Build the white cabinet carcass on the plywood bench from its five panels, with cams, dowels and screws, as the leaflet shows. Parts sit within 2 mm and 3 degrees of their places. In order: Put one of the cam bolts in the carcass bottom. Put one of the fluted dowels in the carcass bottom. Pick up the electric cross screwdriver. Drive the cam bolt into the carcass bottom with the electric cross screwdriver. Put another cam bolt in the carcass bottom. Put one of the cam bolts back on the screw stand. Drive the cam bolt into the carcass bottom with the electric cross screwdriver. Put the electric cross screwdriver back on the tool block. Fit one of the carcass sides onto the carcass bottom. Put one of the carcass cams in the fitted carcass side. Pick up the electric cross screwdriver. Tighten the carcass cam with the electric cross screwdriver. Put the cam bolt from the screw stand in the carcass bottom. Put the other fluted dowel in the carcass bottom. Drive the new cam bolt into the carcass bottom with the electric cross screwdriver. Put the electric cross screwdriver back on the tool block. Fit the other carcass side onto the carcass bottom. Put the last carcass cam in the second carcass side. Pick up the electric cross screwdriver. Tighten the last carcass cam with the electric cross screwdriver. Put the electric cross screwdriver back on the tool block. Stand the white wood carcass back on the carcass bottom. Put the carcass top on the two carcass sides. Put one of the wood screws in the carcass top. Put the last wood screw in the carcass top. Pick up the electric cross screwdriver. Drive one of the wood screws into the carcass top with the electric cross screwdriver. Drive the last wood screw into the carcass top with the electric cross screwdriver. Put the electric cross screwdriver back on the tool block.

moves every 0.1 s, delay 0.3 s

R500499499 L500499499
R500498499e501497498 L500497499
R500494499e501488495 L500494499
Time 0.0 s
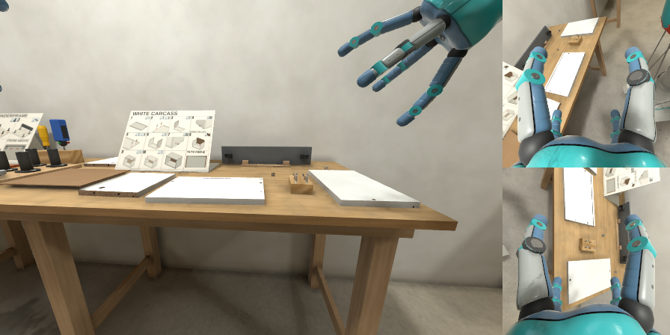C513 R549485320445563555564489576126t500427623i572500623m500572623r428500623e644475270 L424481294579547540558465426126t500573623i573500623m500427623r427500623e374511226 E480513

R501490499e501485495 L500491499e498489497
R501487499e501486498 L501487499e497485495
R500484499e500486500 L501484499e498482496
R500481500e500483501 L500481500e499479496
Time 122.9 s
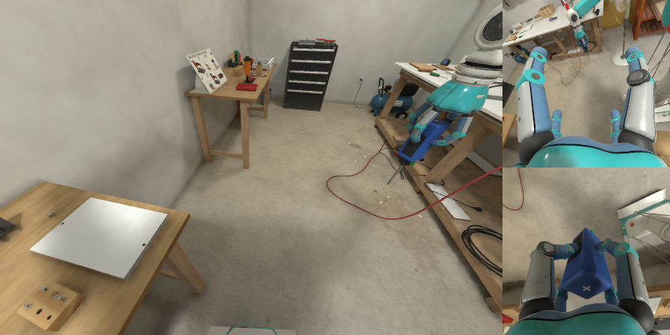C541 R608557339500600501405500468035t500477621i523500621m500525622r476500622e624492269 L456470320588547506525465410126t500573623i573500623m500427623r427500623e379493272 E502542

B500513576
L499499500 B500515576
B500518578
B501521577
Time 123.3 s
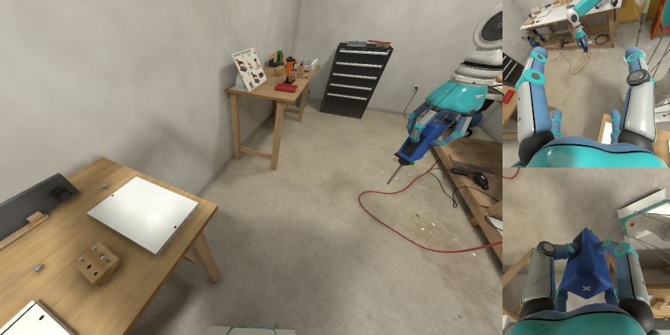C541 R608557340500600500405500468035t500477621i523500621m500525622r476500622e624492269 L456470320588547506525465410126t500573623i573500623m500427623r427500623e379493271 E502542

R499497500 B502524573
B503526563
B503528554
R501498498 B502531544
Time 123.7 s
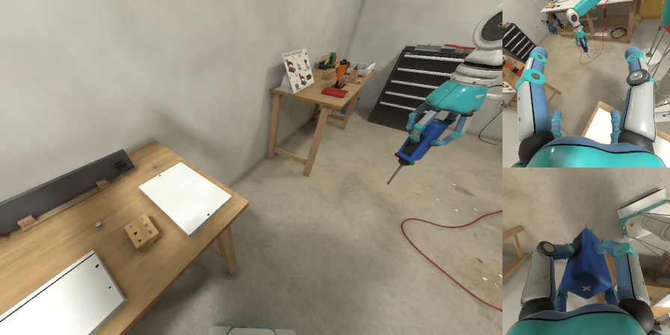C541 R608557340500600500405500468035t500477621i523500621m500525622r476500622e624492269 L456470320588547506525465410126t500573623i573500623m500427623r427500623e379493271 E502542

B501533536
B501535533
R499497499 B501536526
B500538511
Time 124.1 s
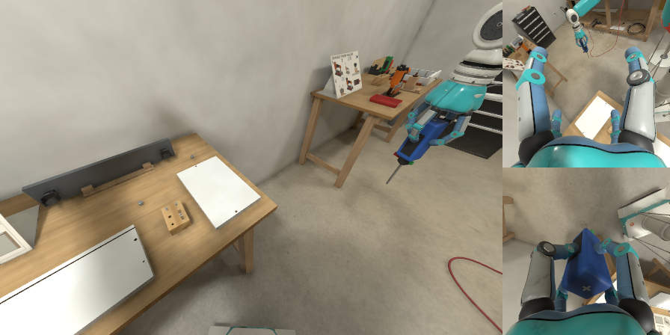C541 R607557340500600500405500468035t500477621i523500621m500525622r476500622e624492269 L456470320588547506525465410126t500573623i573500623m500427623r427500623e379492271 E502542

L502499500
R502497496
hold
hold
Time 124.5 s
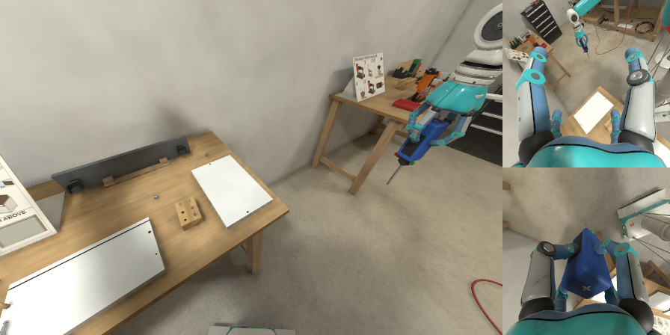C542 R608557339500600500405500468035t500477621i523500621m500525622r476500622e624492269 L456470320588546506525464410126t500573623i573500623m500427623r427500623e379492270 E502542

hold
hold
hold
hold
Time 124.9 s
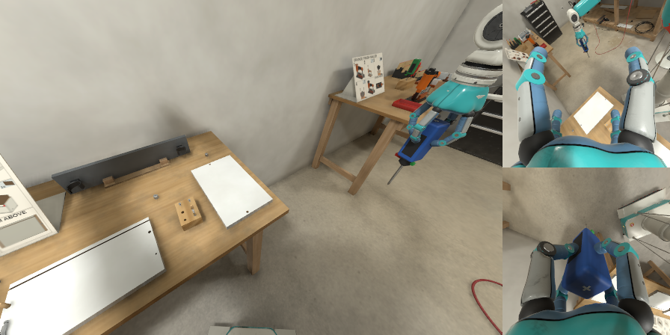C541 R608557339500600500405500468035t500477621i523500621m500525622r476500622e624492269 L456470320588547506525465410126t500573623i573500623m500427623r427500623e379492271 E502542

hold
Rt500538472i453500450m501451452
L500501498t500495500i495500500m500505500r505500500 B500500500
L500508498498499503500t500488500i488500500m500512500r512500500
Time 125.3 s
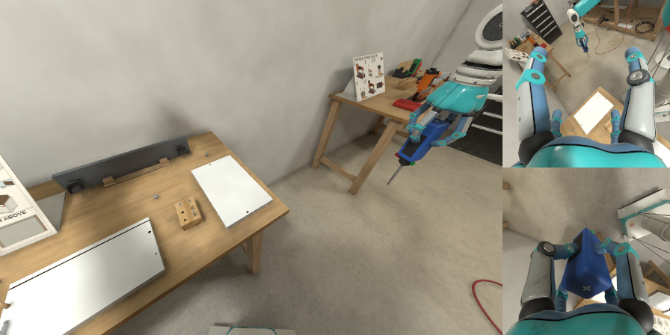C541 R608557339500600500405500468035t500477621i523500621m500525622r476500622e624492269 L456470320588547506525465410126t500573623i573500623m500427623r427500623e379492271 E502542

L500519498496498506500t500488500i488500500m500512500r512500500
L500533496495497509500t500490500i489500500m500511500r511500500
L500544496493496512500t500494500i489500500m500511500r511500500
L501549497492495513500t500495500i489500500m500511500r511500500
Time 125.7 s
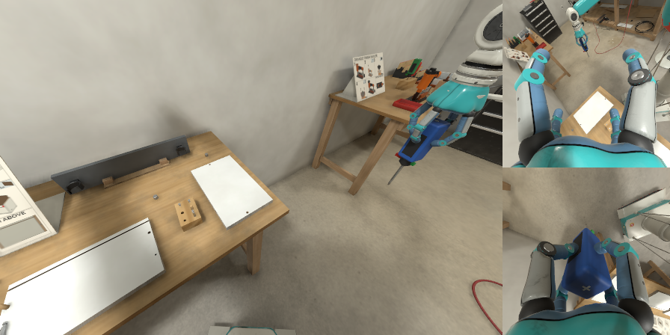C541 R608557339500600500405500468035t500477621i523500621m500525622r476500622e624492268 L456472320587548506526464411121t500567624i567500624m500433624r433500624e379493270 E502542

L501551498492494513500t500495500i489500500m500511500r511500500
L501552497492493514500t500494500i489500500m500511500r511500500
L500551496493493514500t500493500i489500500m500511500r511500500
L501552496494493514500t500492500i488500500m500512500r512500500
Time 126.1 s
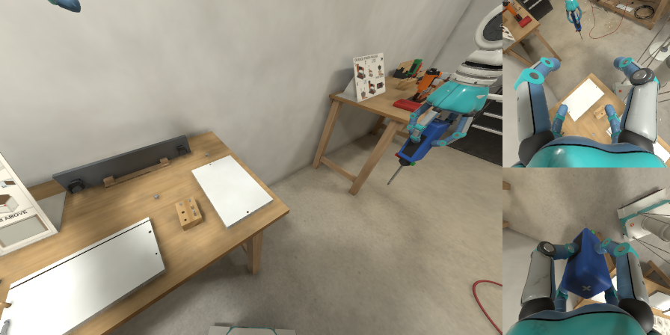C541 R608557339500600500405500468035t500477621i523500621m500525622r476500622e624492269 L457490319578562505537460416096t500556624i553500624m500447624r447500624e377495268 E502542

L501552496494493514500t500491500i488500500m500512500r512500500
L501551497494493514500t500491500i488500500m500512500r512500500
L501551497494492514500t500489500i487500500m500513500r513500500
L501551497494492514500t500488500i487500500m500513500r513500500
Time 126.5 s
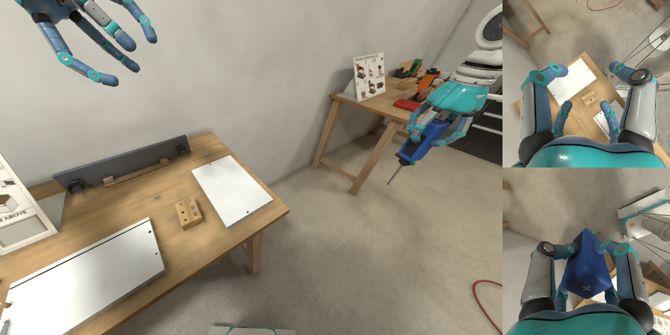C541 R608557339500600500405500468035t500477621i523500621m500525622r476500622e624492269 L457514319563577505554460426075t500548624i541500624m500459624r459500624e377499266 E502542

L501551497495492514500t500487499i487500499m500513499r513500499e514516503
L500551497496492515500t500487499i493500499m500507499r507500499e516517503
L501551496497491515500t500487500i494500500m500506500r506500500
L501550497497491514500t500492500i499500500m500501500r501500500
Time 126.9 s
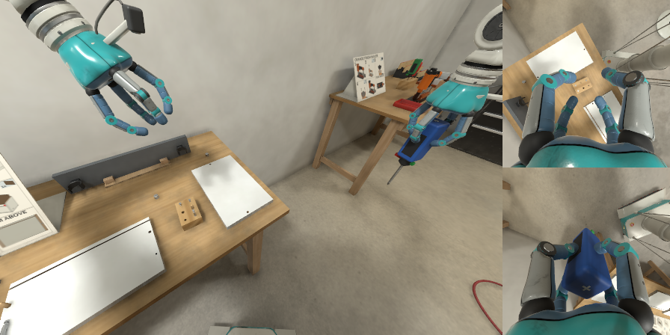C541 R608557339500600500405500468035t500477621i523500621m500525622r476500622e624492269 L457537318545589503570466437049t500536624i527500624m500473624r474500624e381504267 E502542

L501551497497491514500t500489495i480500491m500520491r520500491
L501551497498491514500t500496500i498500500m500502500r502500500
L501551497499491514500t500490496i486500493m500514493r514500493
L501550498500492512500t500481489i478500483m500523483r523500483
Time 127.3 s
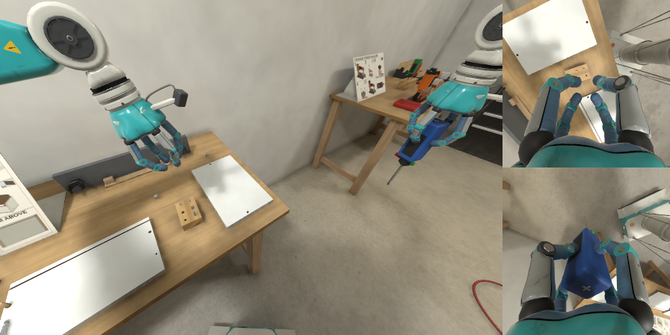C541 R608557339500600500405500468035t500477621i523500621m500525622r476500622e624492269 L457561317525597501583479449026t500521623i519500623m500481623r482500623e389511269 E502542

L501546498500494509500t500499500i499500500m500501500r500500499
L500535498500497505500t500508505i511500506m500490505r489500506e518515496
L499523498500499502500
L499510498r492500504
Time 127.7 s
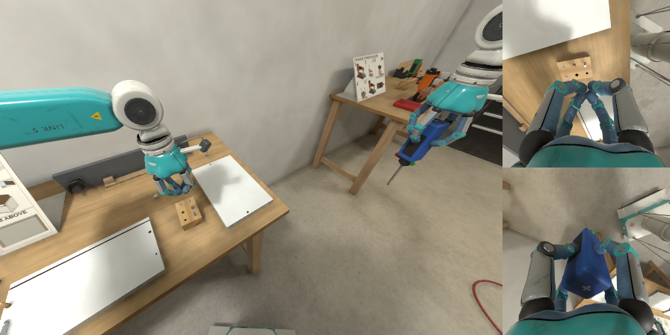C541 R608557339500600500405500468035t500477621i523500621m500525622r476500622e624492269 L458584317505600500592495461002t500509619i506500618m500493618r494500618e399518271 E502542

Li504500501
hold
hold
hold
